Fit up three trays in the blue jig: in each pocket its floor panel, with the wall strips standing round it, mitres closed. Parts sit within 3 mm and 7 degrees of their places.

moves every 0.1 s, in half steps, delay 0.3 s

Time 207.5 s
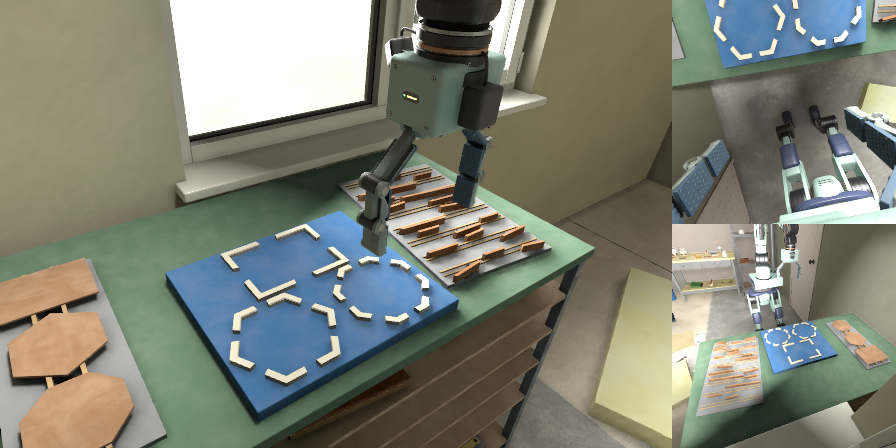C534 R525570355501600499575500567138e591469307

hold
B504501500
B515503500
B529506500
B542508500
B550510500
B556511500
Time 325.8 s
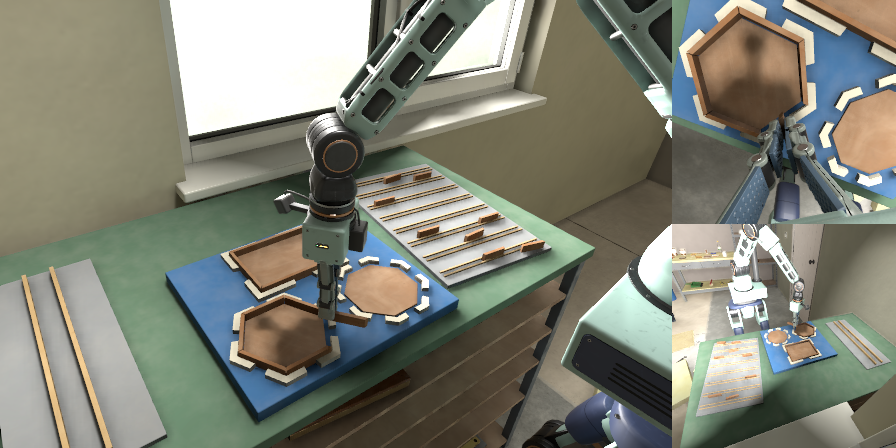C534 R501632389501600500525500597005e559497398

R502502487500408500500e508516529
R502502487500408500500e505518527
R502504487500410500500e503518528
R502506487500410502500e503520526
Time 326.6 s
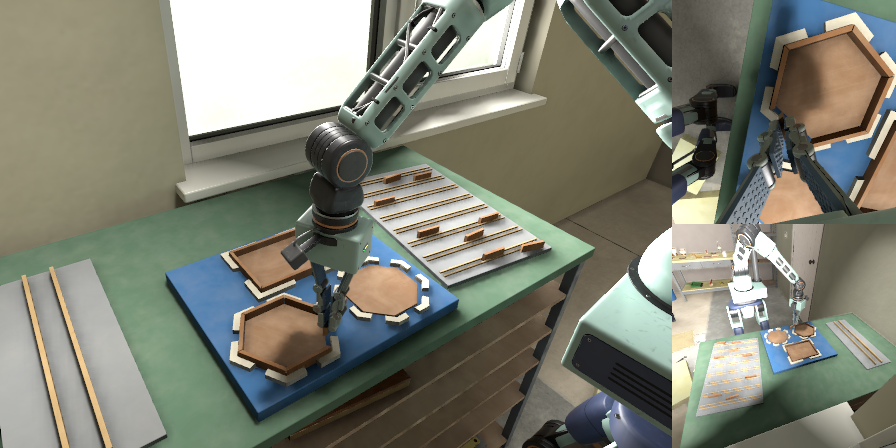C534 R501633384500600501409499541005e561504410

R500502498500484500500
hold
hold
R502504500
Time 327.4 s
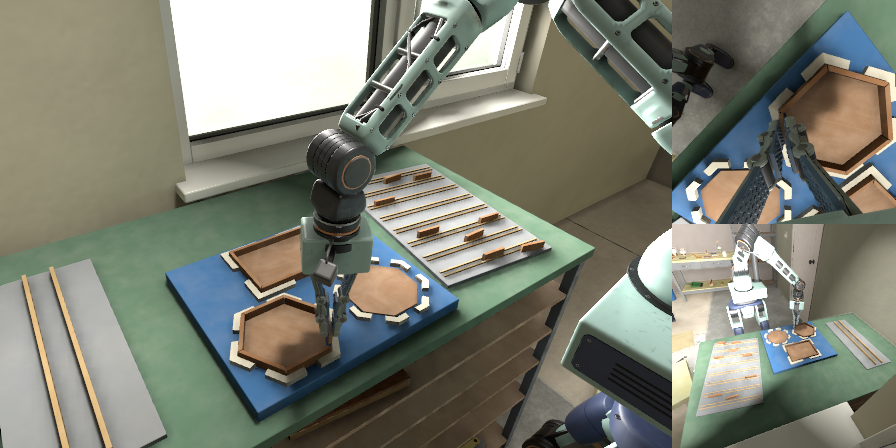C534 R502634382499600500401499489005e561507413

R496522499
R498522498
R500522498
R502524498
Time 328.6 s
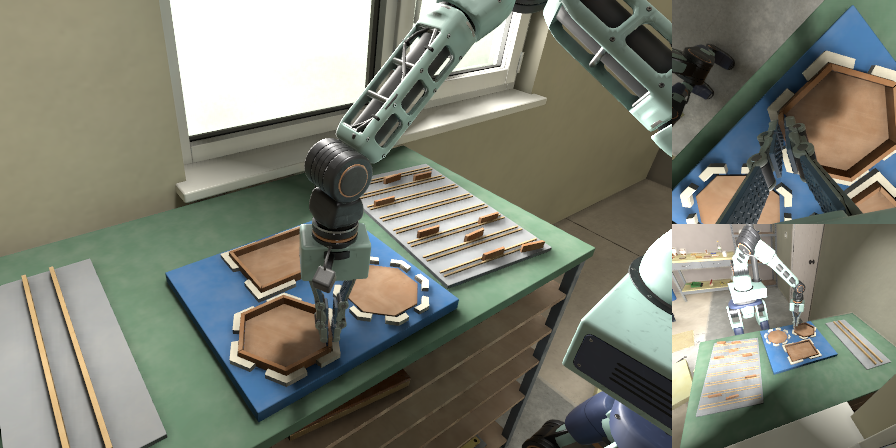C534 R502638382500600500401500489005e559510414

R499494496
R499480496
R500474498
R500478502
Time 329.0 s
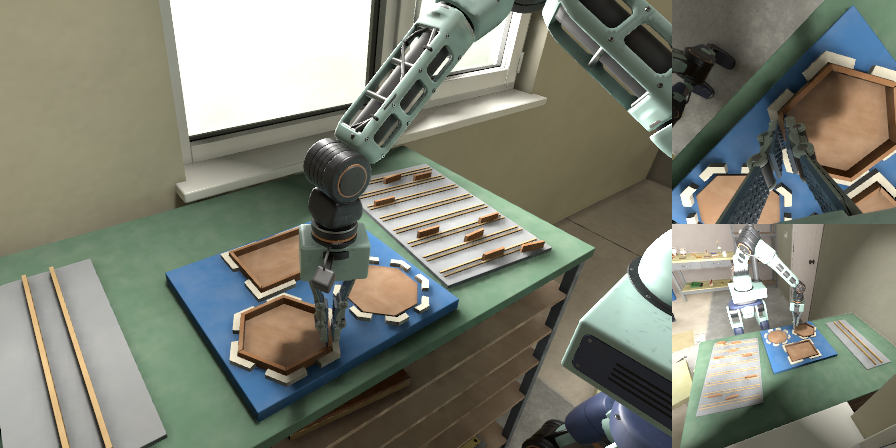C534 R502638382500600500401500489005e559510414

hold
R500498500
hold
hold
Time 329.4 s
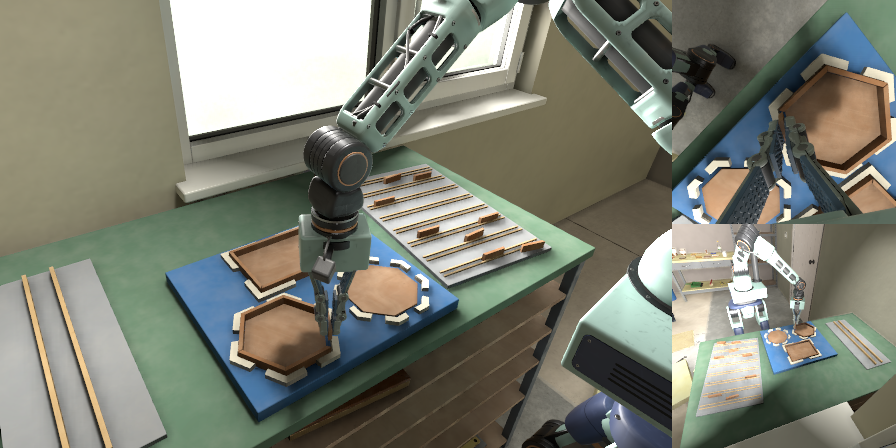C534 R501633382500600500401500488005e561507413

R500494500500504500500
R500490502500512500500
R501488504502530500500
R500488508502550500500
R498492511504570499500e496484480
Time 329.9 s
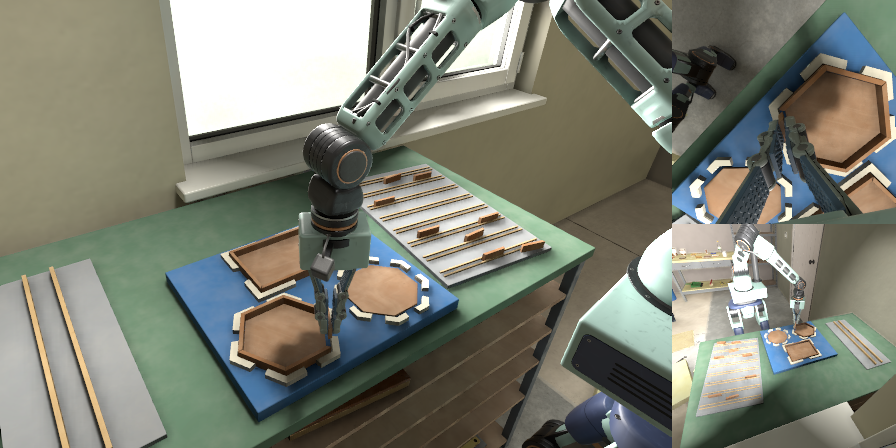C534 R501632382500600500400500491005e562507413

R498498513504584499500
R499502515504588497500
R499502515504594497500
R499502515503594495500
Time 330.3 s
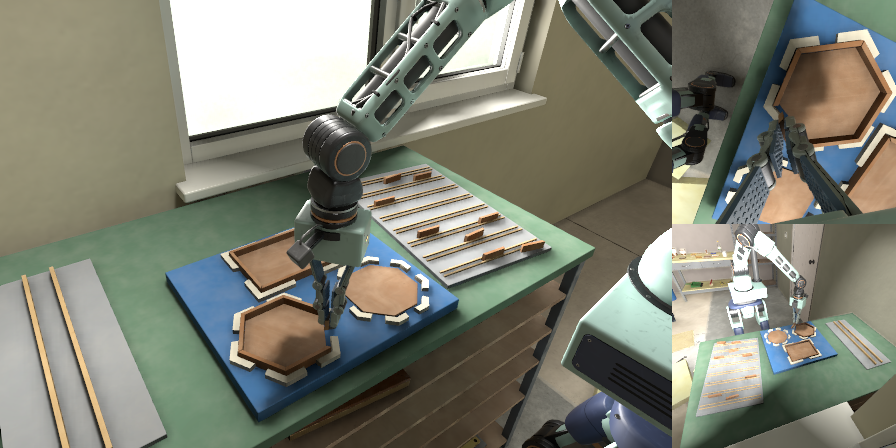C534 R501630383501600502406500534005e562503410

R498502513503592495500
R498500513503592495500
R499500515501592496500e494500491
R499502515499594496500
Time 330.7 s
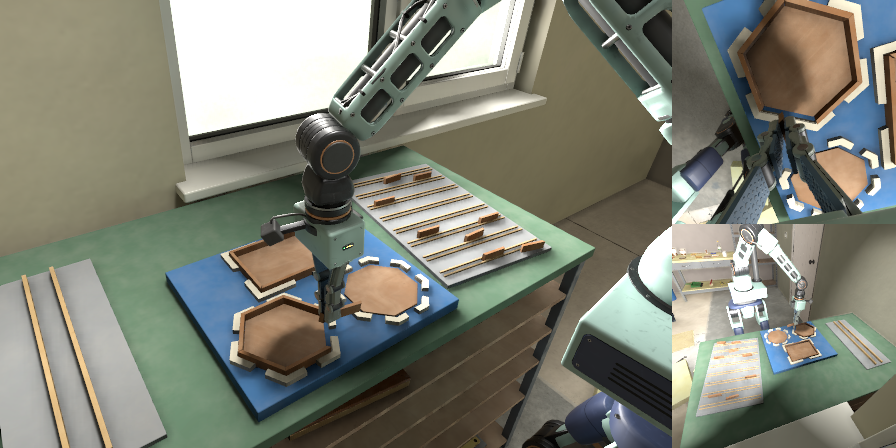C534 R501631386505600502451501587005e559500404

R498506513499592496500
R496506513497592496500
R498506513497592496500
R499506515497592496500
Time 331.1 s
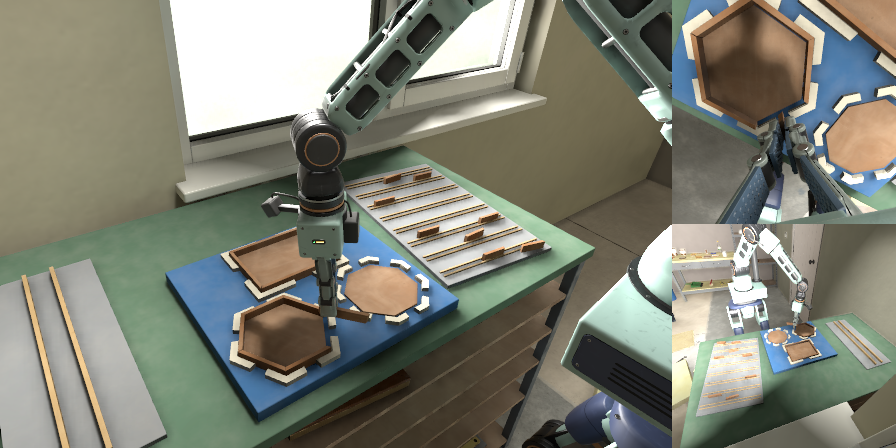C534 R501631389509600497520501598005e557500401

R498508513496590499500
R498510511496584499500
R500508510496574499500e505498505
R500506508498556498500
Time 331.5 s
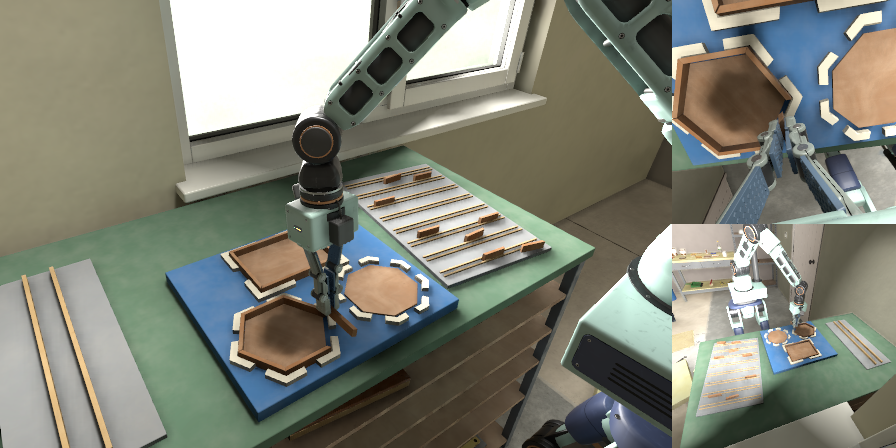C534 R500632392507599489579501561005e556500399

R499504506498536500500
R498502502
R500500502500504500500
hold
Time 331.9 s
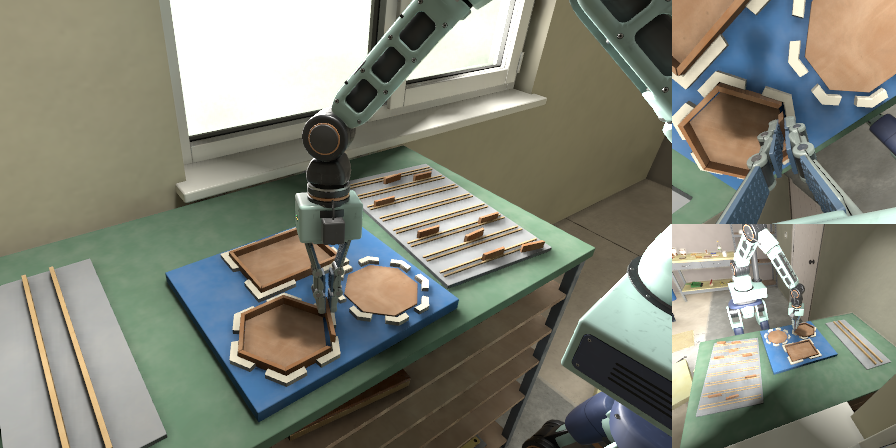C534 R500634394502599484599501516005e557499400

hold
R500502500498500498500
R502504500496500499500
R502504502495500497500
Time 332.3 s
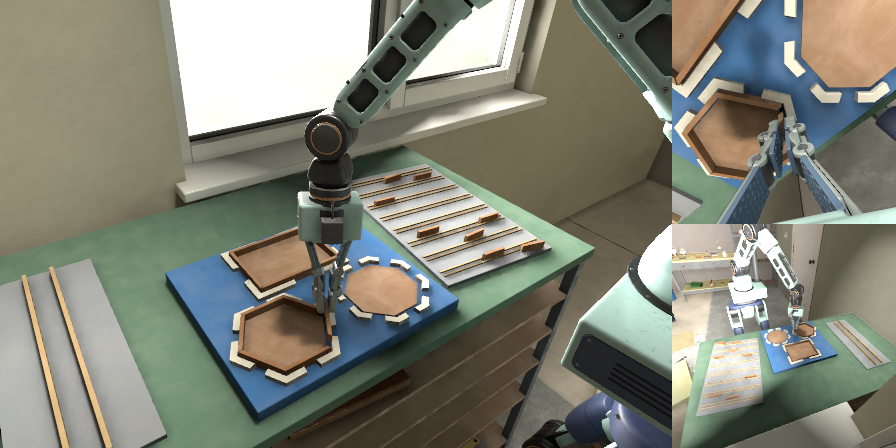C534 R500634394501599484599501511005e557499400

R502504502495500497500
R500506500
R500508500
R498512498
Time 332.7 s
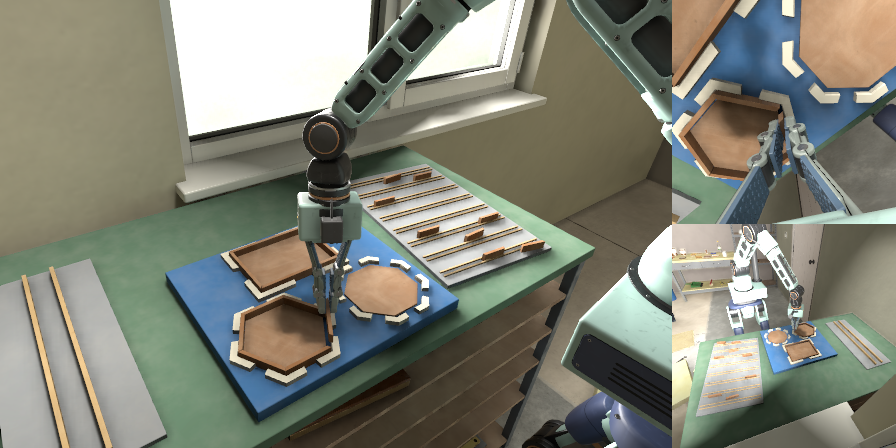C534 R500635395503598481599499511005e557501401

R498516498
R498518500
R498516500
R500510500
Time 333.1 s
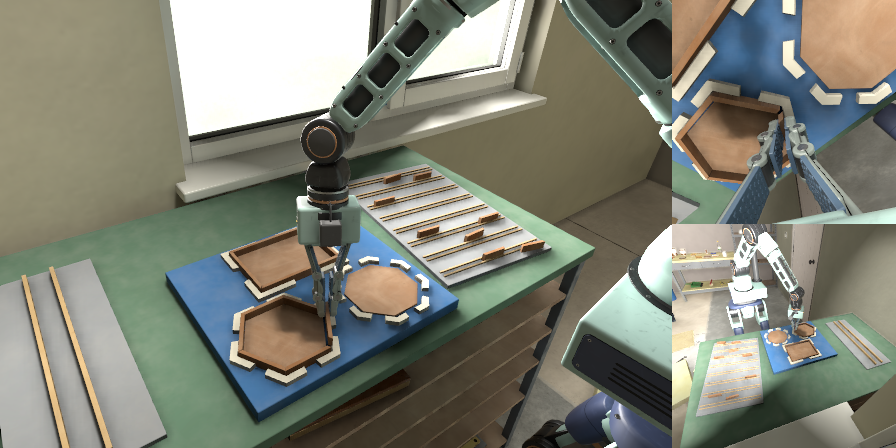C534 R500637394503598480599499511005e556502402

R502504500
R502502500
R502504500
R500504500
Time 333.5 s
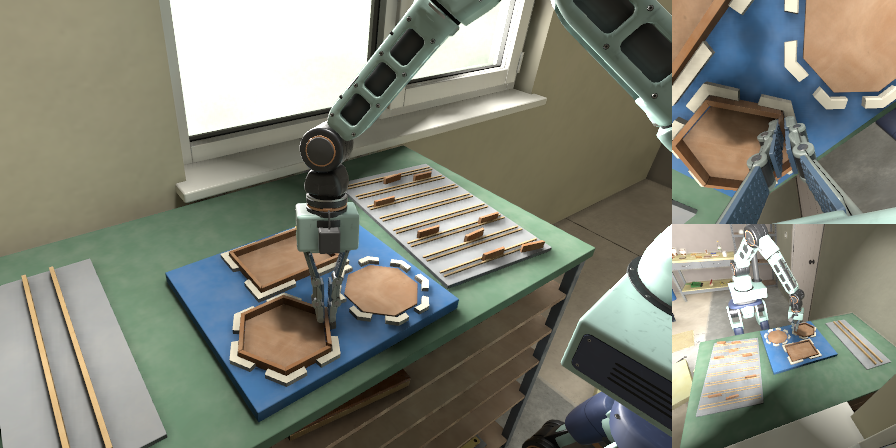C534 R500640394503598480599499511005e555504403

hold
R498500500
hold
hold
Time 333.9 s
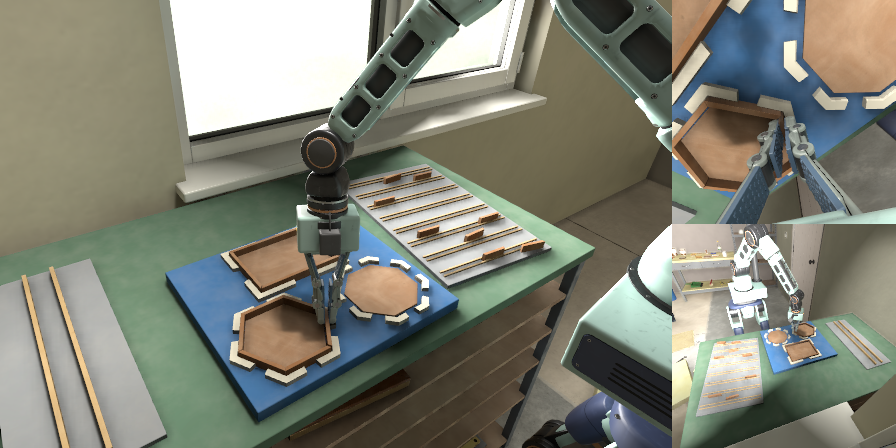C534 R500640394503598480599499511005e555505403

hold
R500500500500500500511
hold
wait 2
R502498500
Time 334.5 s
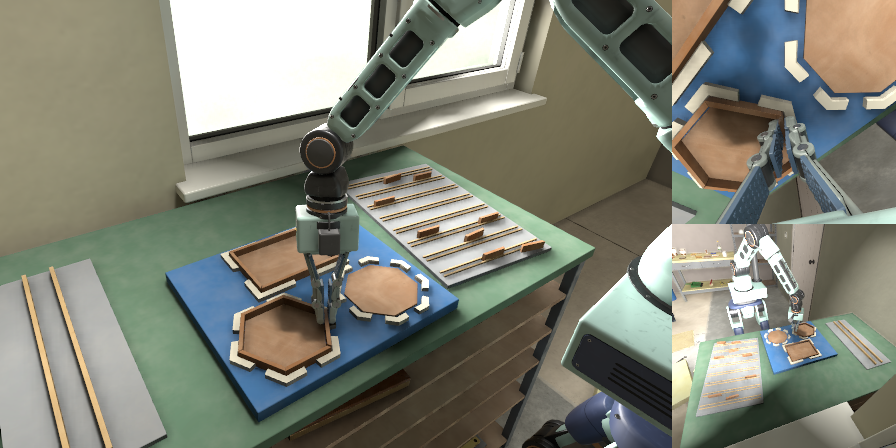C534 R500640394503598481599499511006e554505403

R502492500
R503482504
R508472509500502500500
R525470522500510500500
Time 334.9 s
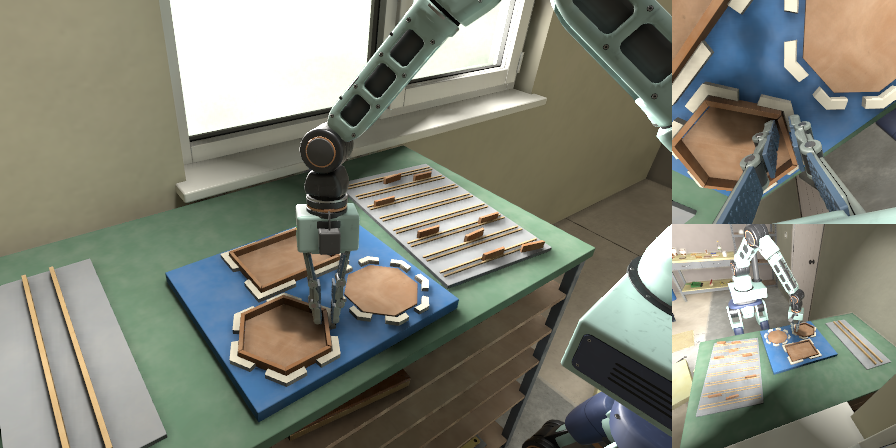C534 R500640394503598481599499511017e555504403

R548476539502518500500
R567484560504524501500
R584492577506532501500
R594496584506534499500
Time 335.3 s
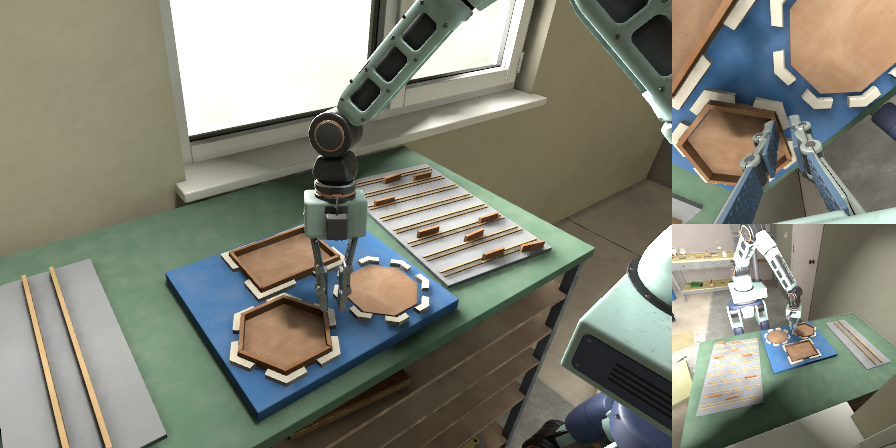C534 R504634398502598481600499506017e559500403

R594496584506534499500e557476522
R593496582506534497500e557480520
R596496583506536497500
R596496585507536497500
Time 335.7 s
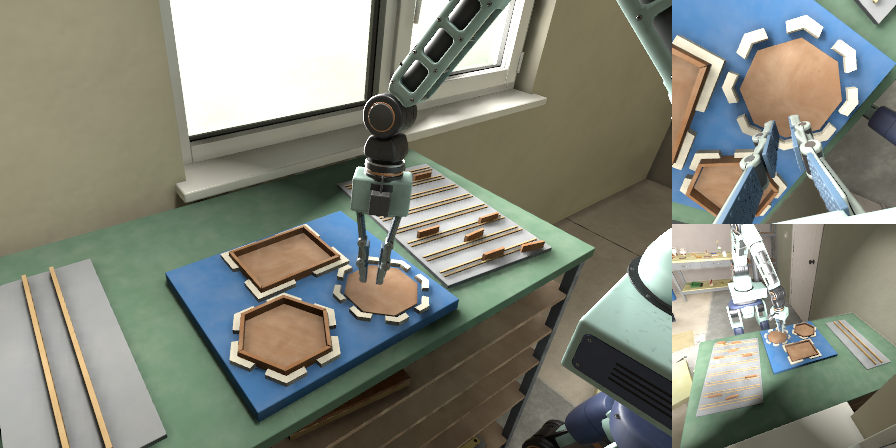C534 R522633415497599485598500482017e570493406

R596498585507536497500
R591504582506534497500
R593508582505534495500
R594512584505534495500
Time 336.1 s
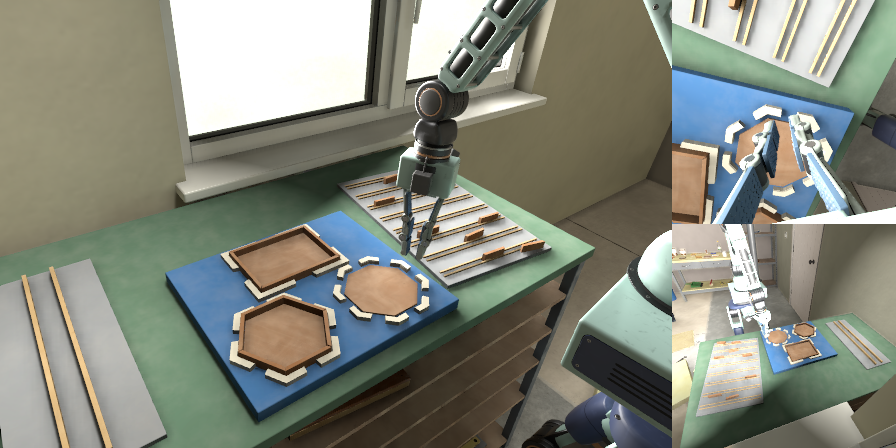C534 R543632434495599491590500456017e583489409

R594516584505534495500
R589520579505532495500
R584522573505532495500e525522536
R566520558505526495500e522522530
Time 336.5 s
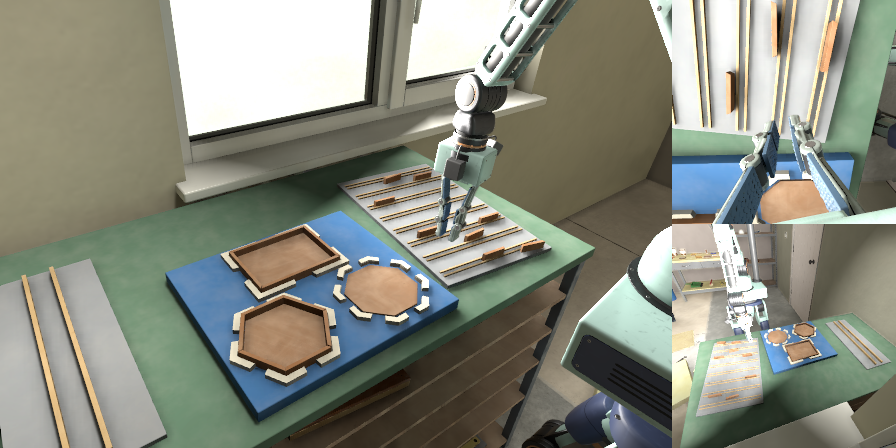C534 R564634452496600495575500434017e591489415

R544514540504516497500e512516520
R523508522502508498500
hold
R500500500502500500500
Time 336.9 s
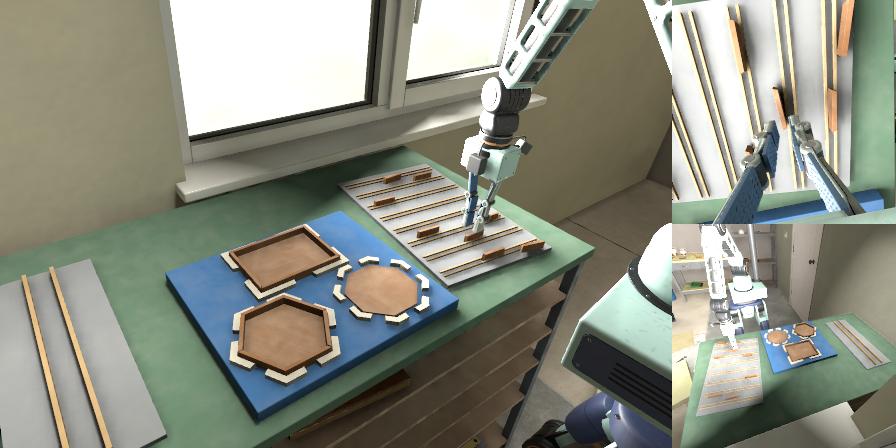C534 R580638467499600498559500419017e597494422

hold
R500500500
R500508500
R502520498500500498500
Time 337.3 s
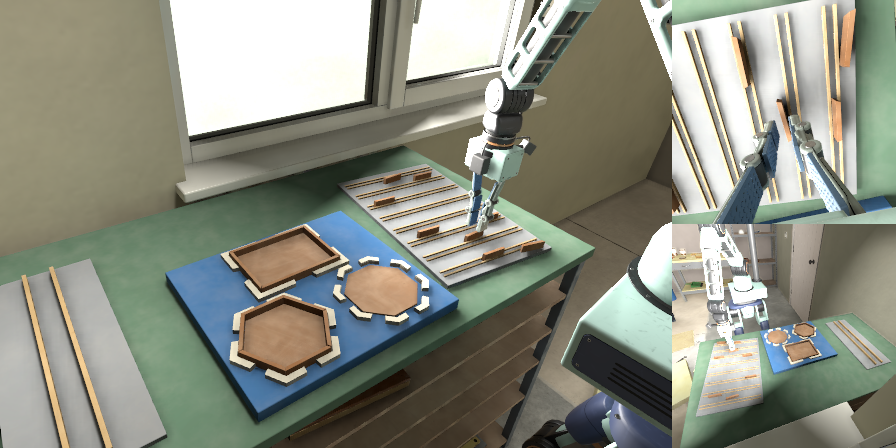C534 R582639468499600499557500418017e597495424

R502526498
R500524500
R500514500502500500483
R500506500
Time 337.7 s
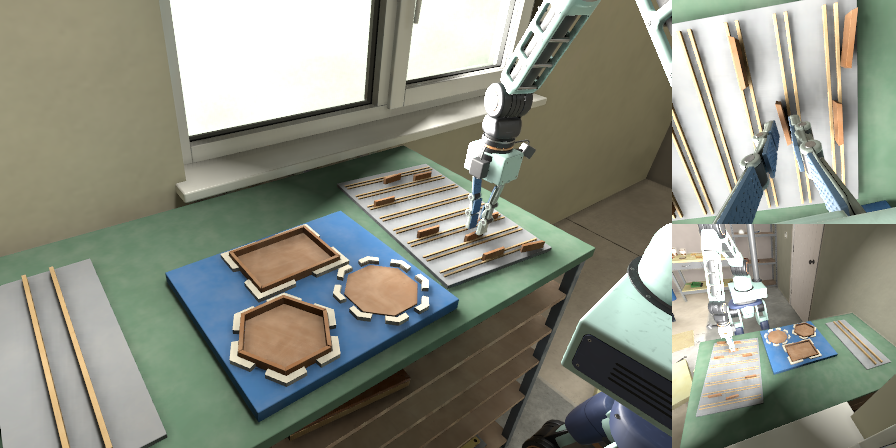C534 R582641468500600499557500418017e596496425

R500502500500500500500
R500500500
hold
hold
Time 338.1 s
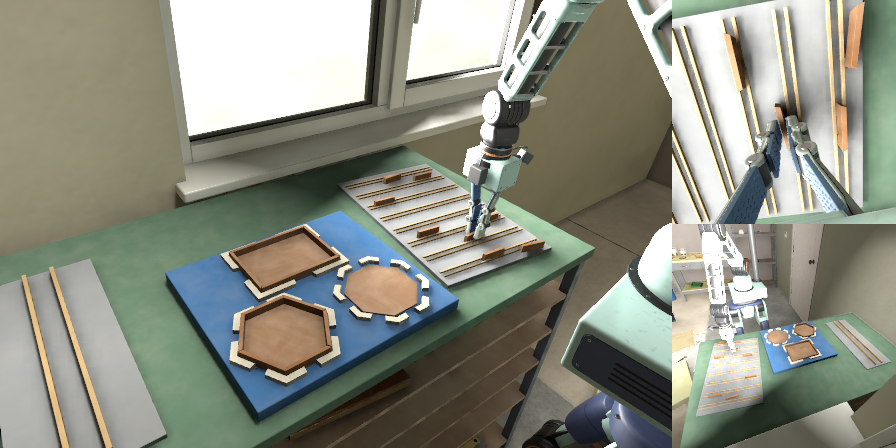C534 R582644468500600500557500418006e595498426

R500494500
R500486500
R500472498
R497456496500498500500
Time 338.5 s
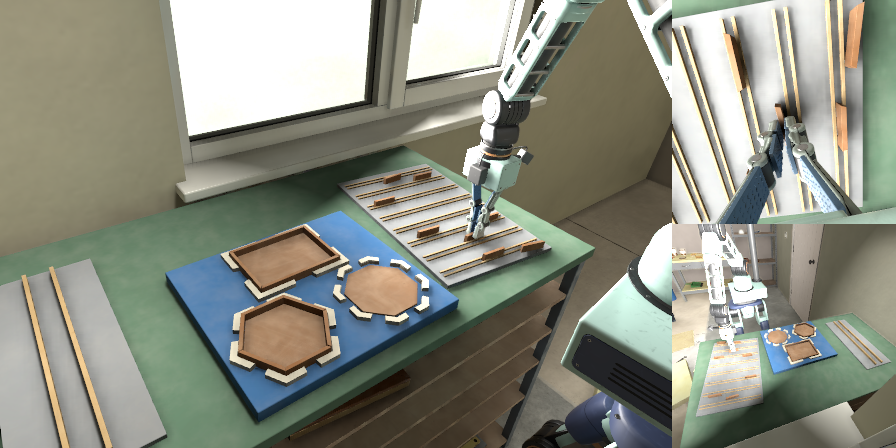C534 R582644468500600500557500418005e595499426

R483450487500490500500
R466456470498478500500
R444470452500464498500
R422484434500450498500
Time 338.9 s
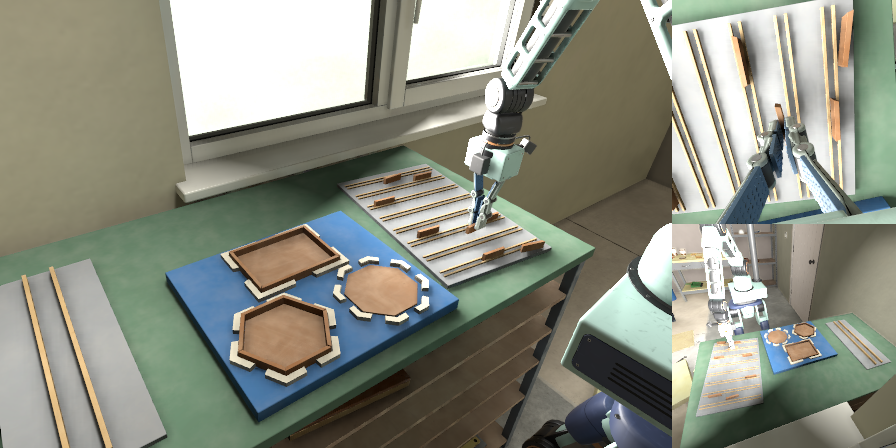C534 R582637468500600500559500419005e596494423

R407490422500442500500
R403494419498438500500e470488471
R402494417498438500500e468492472
R402496415498438500500e464496472
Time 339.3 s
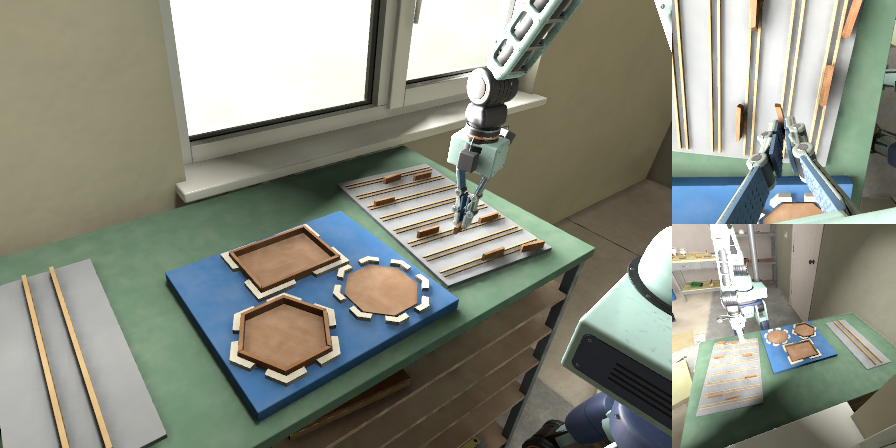C534 R568631455501600500581499441005e592488414

R402496417500438500500e462500475
R402498417500438500500
R402504417500438500500
R402510417498438500500
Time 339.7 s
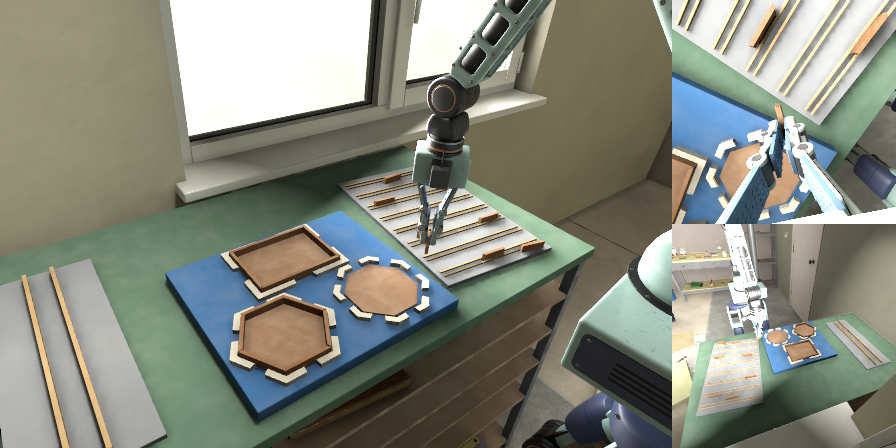C534 R549630439501600500598499479005e584486407

R407514420498440500500
R415516427500446502500
R431516440500456502500
R451512459498470502500
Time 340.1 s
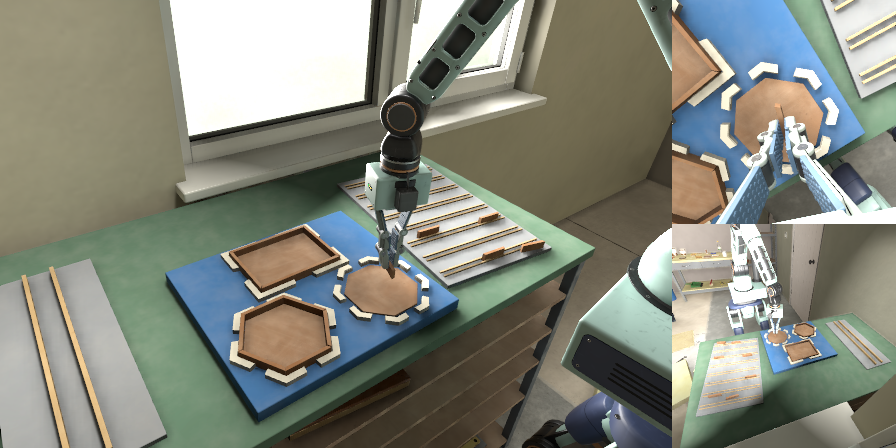C534 R528631421502600501596498527005e573488402

R473506479498484502500
hold
hold
R500500500500500500500
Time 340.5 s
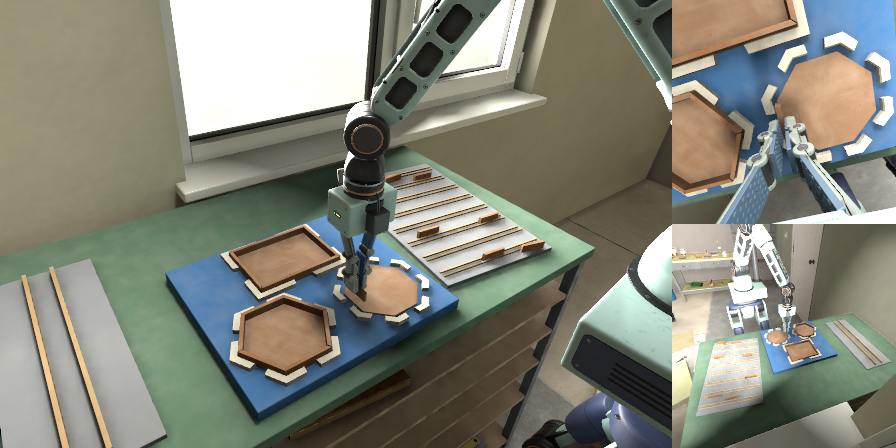C534 R513634408501600501582499557005e564493399

hold
R500504502
R503508504498500498500
R501514504
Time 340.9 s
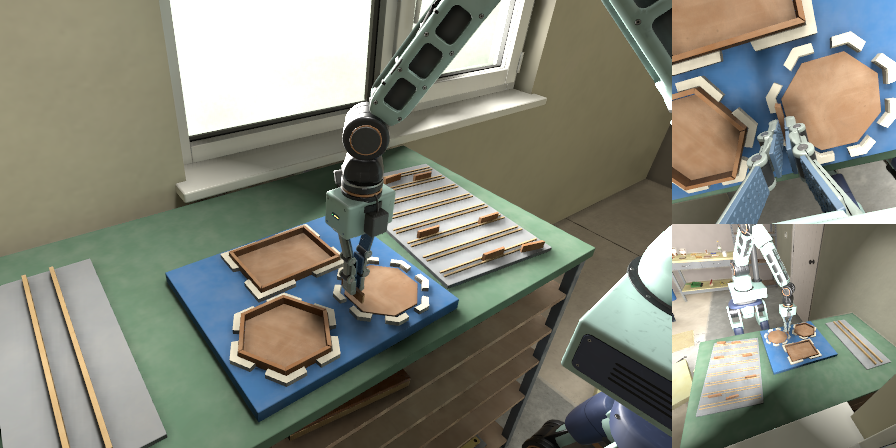C534 R512634406500600501580499560005e564493399

R500518502
R500518500
R500516500
R500512498
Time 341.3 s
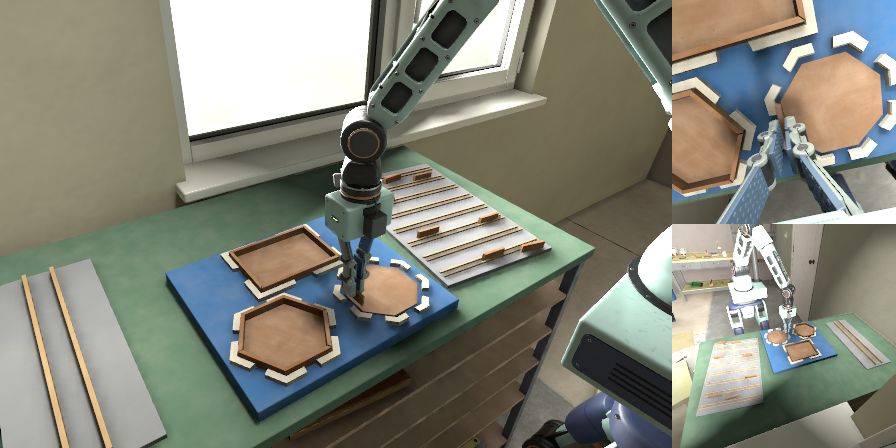C534 R512636407501600499580499560005e563495400

R498506498
R498504498
R498506500
R500506500
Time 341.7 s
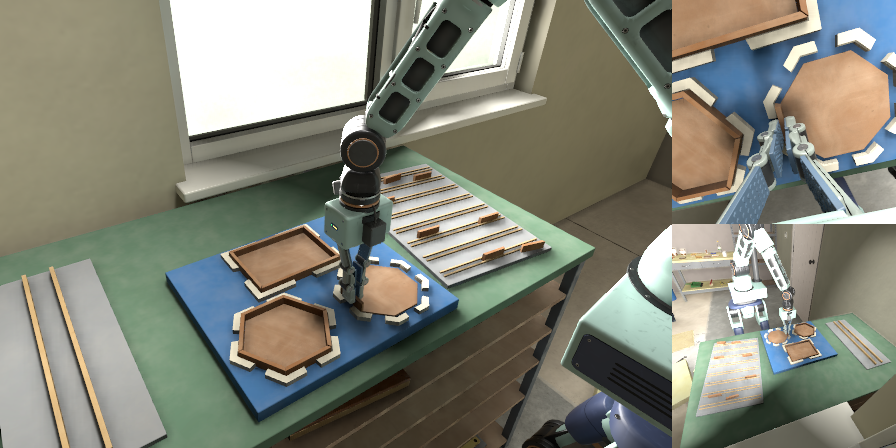C534 R512639407501600499580499560005e561497401

R500506500
hold
R500502500
hold
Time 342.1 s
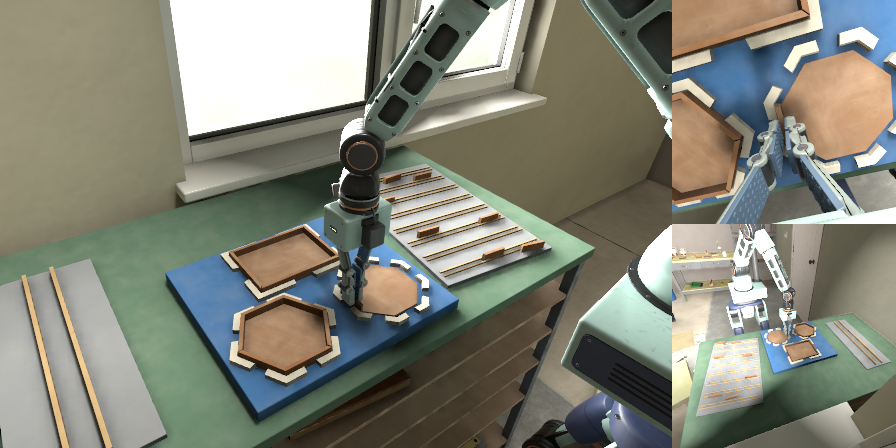C534 R512640407501600500580499560005e560498401

hold
R500502500498500500511
hold
hold
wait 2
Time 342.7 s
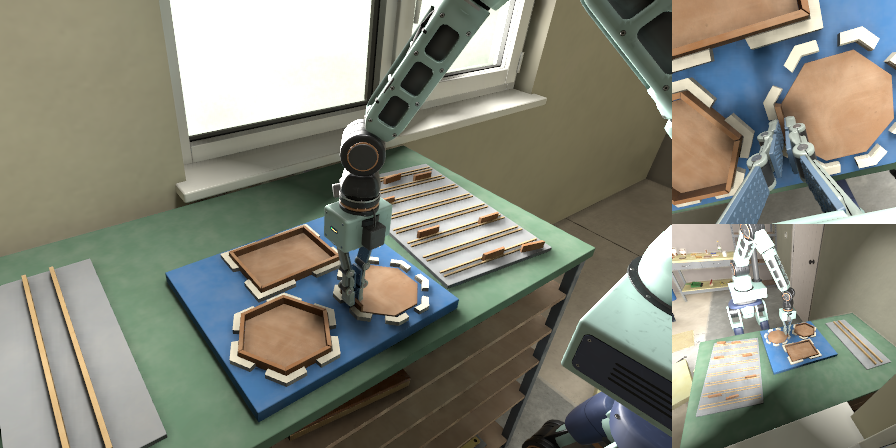C534 R512641407501600499580500560005e560498401

hold
R500496500
R500490500
R501480506500498500500
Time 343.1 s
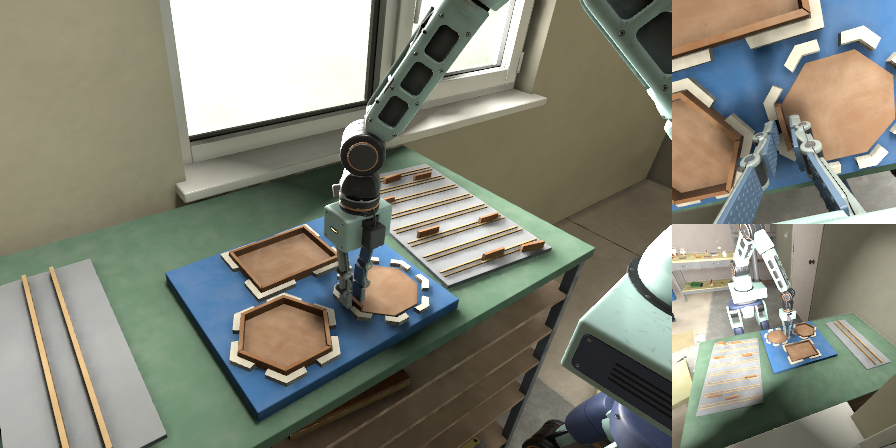C534 R512641407501600499580500560017e560498402

R505472513502494500500
R508470533502486500500
R516476560500474498500e539498541
R522486592500462500500
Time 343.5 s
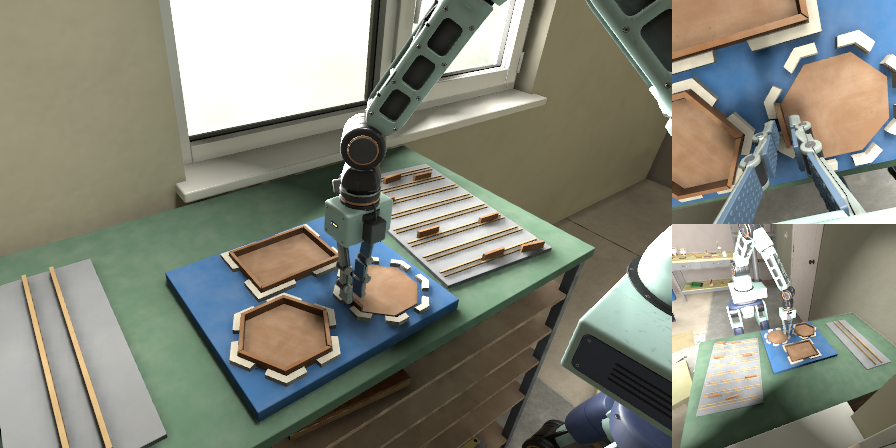C534 R512638408501600499580500560017e561497401

R526494613500452500500
R530494623500446500500
R530496625500446500500
R530496625500446500500
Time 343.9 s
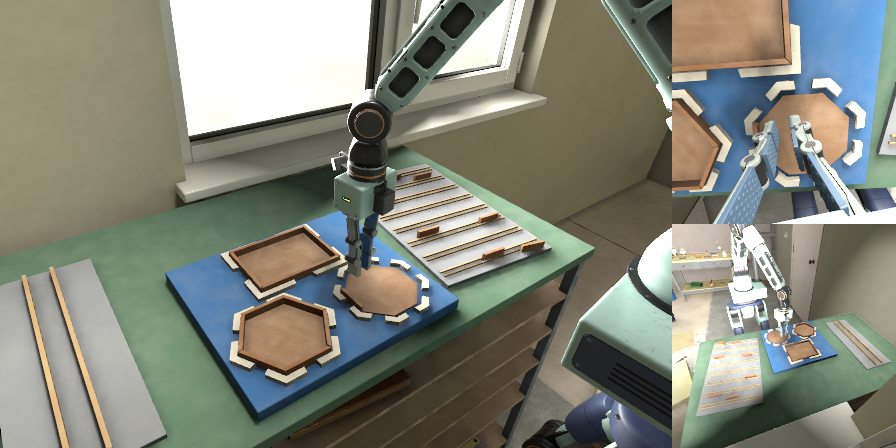C534 R515633423501600500564499577017e569496408

R530496623500446500500
R530500623502446502500
R531504626502446502500
R530510623502446500500
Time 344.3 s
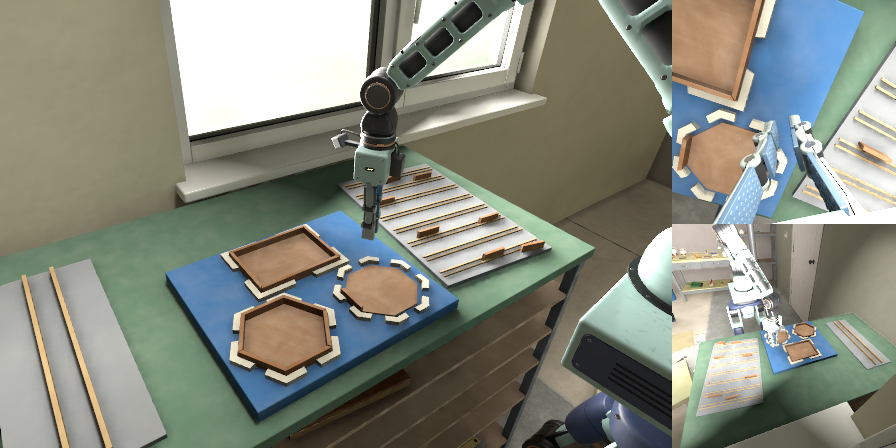C534 R521632448501600499532500595017e580503423

R530516621502446500500
R528520615502450500500
R525524607502454502500
R519524588502462502500
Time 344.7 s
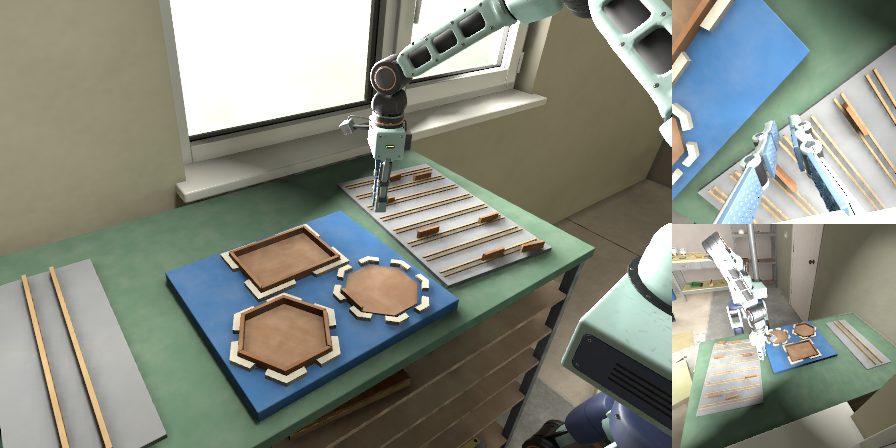C534 R528633475501600500491500600017e589514436

R511516557502474500500
R506508531502484500500
hold
hold
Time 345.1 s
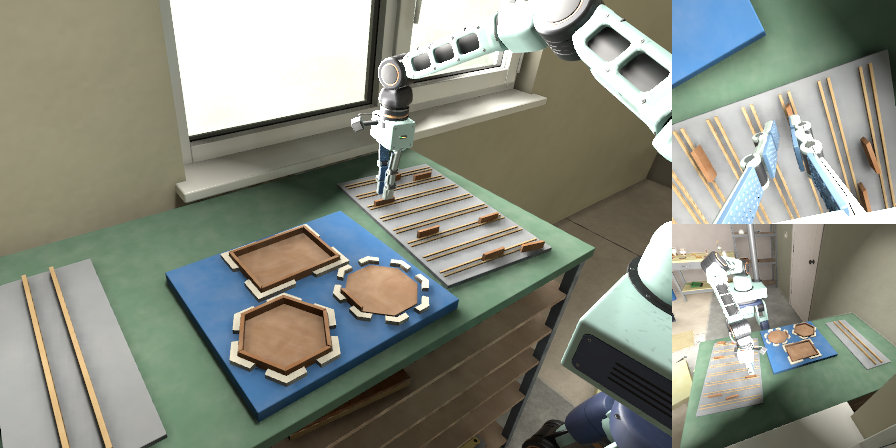C534 R534638500500600499457501590017e591531444

hold
hold
hold
R500514500
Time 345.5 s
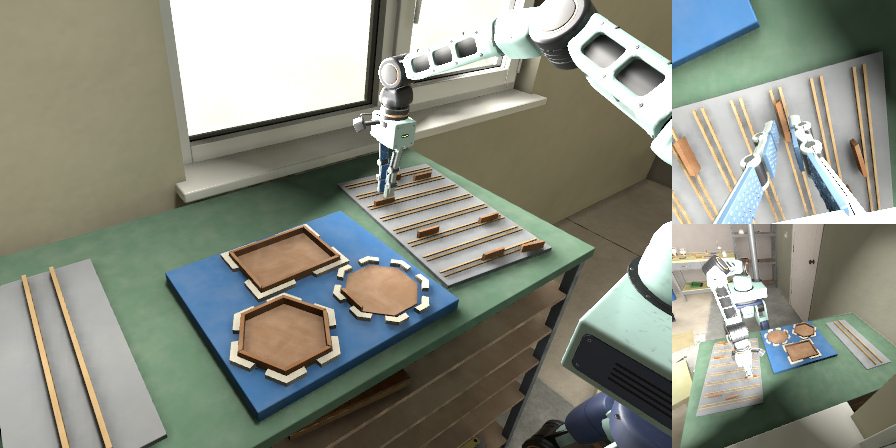C534 R534639502500600500452500588017e591535445

R500526500
R500528500e503520506
R498518500500500500483
R500510500
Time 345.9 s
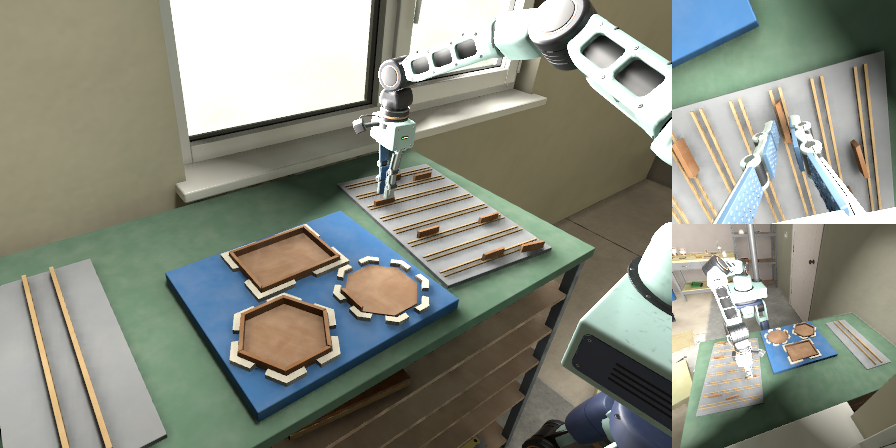C534 R534641502500600500452500588017e591535445

hold
hold
hold
hold
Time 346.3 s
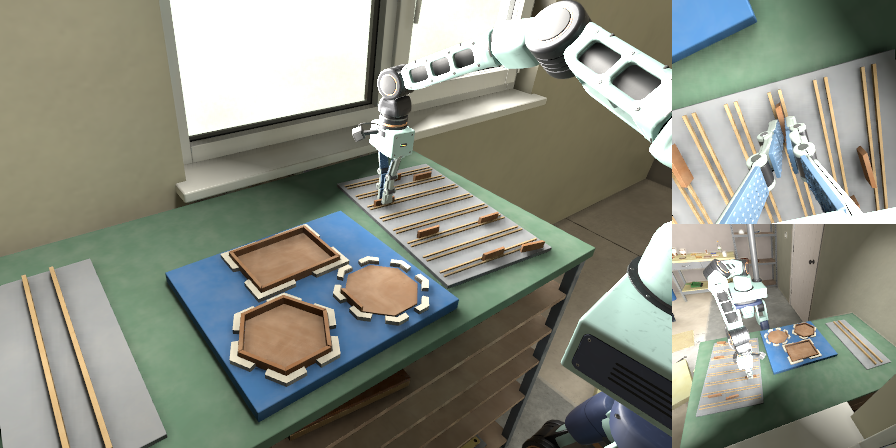C534 R534644502500600500452500588006e591539445

R500498500
R500490500
R500480500
R500466498
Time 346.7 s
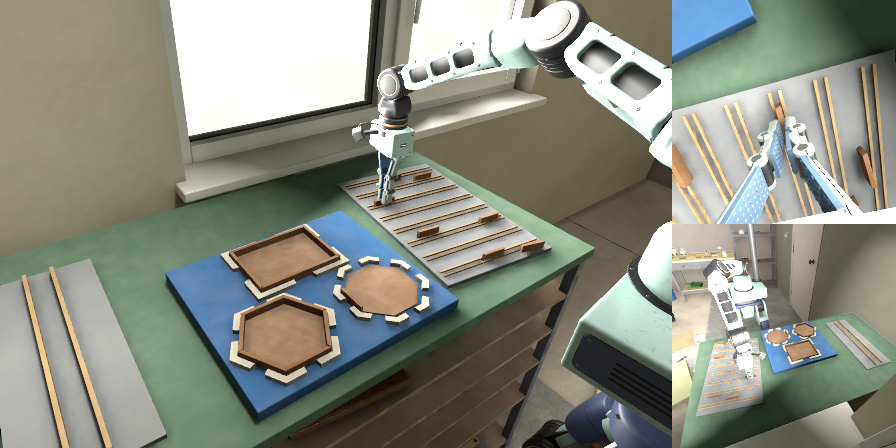C534 R534644502500600500452500588005e591539445

R497456493500498500500
R493454475500492500500
R487460454498486498500
R476474427498476498500
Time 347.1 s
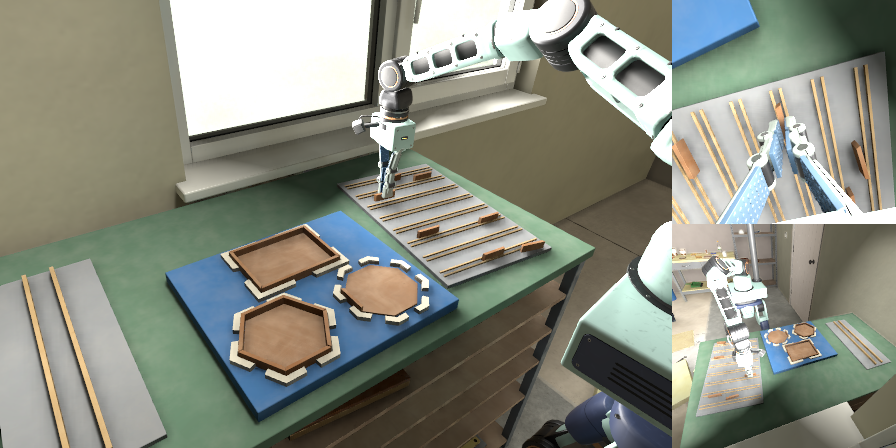C534 R534640502500600500452500588005e591536445

R467486404500468500500
R465492393500466500500
R463492385498464500500e498458478
R463494383498464498500e492466479
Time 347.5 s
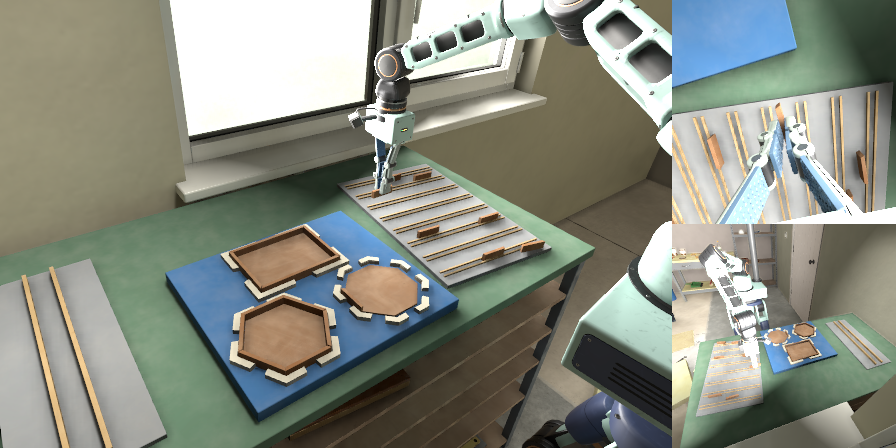C534 R530631489500600500440500580005e593525442

R463494385498464498500
R462498387498462500500
R462502387498462500500
R461506385500464500500
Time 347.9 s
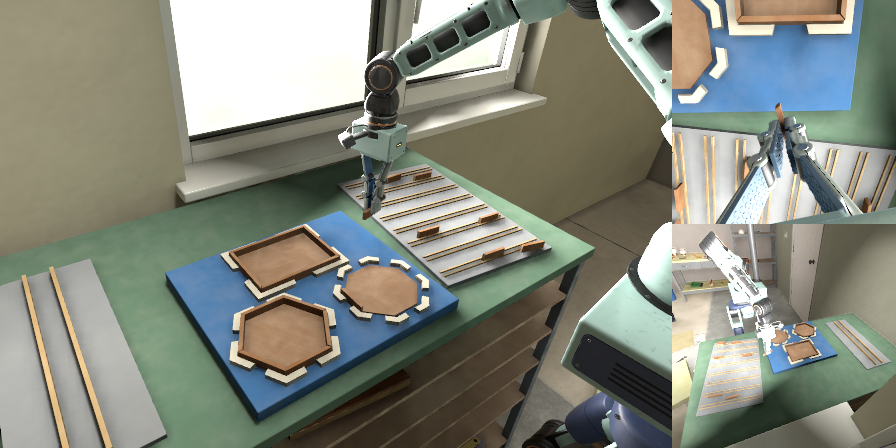C534 R522630464501600501420500560005e592514436

R463512385500464500500
R468514396498466500500e464500484
R470516410498472500500e468508490
R479514435498480500500
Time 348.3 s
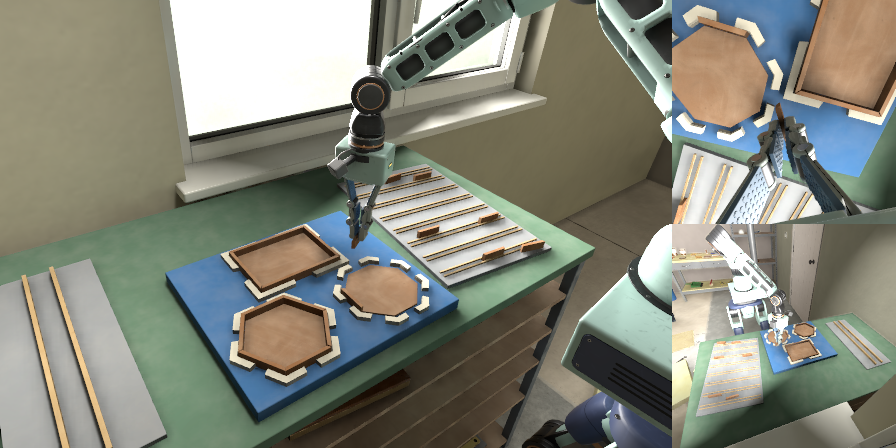C534 R515630442500600501408500539005e585509431

R486510458500486500500
R495504483
hold
R500500500498500500500
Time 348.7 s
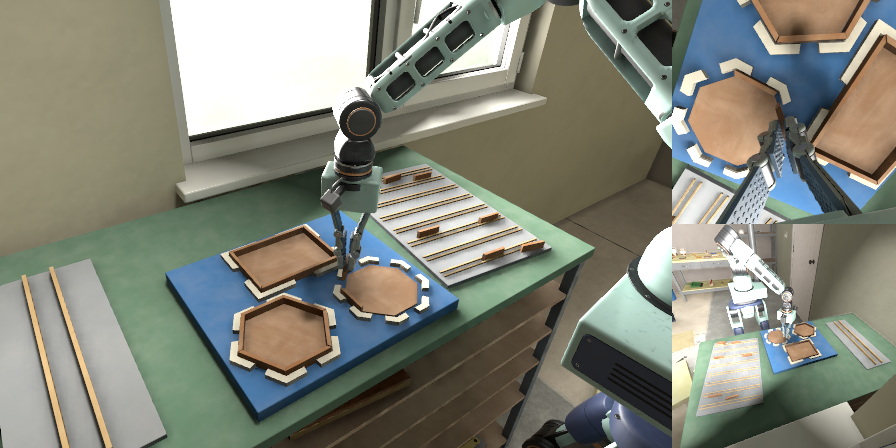C534 R508633422500600501401500517005e578509427

hold
hold
R501504504
R499510506498500500500
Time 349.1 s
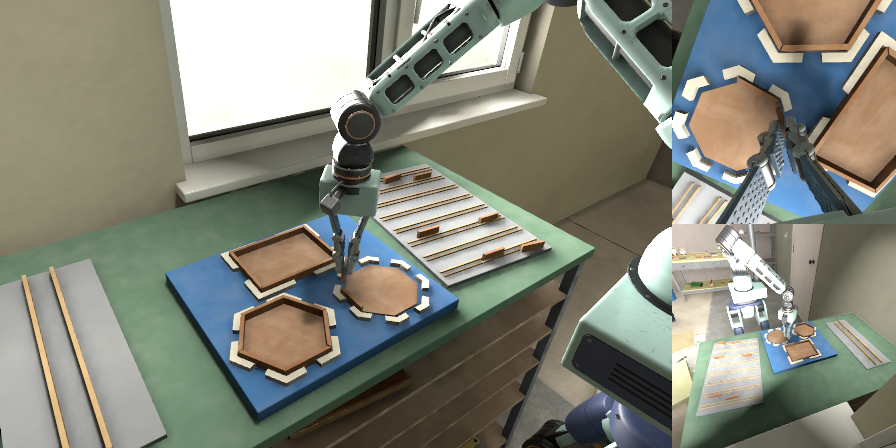C534 R508634420500600500401500515005e577509427

R501516504
R502518500
R502516498
R500514498
